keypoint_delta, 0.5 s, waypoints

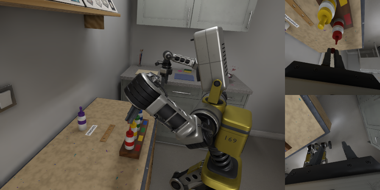R 190 413 1177, 0 100 0, 47 0 88, 60. L -35 410 642, -45 81 -38, 65 0 -76, 12. Base. Camera 1481, 2 40 91, 100 -6 0

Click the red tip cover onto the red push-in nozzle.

R500500500 L506504495495500508510500490 B500500500
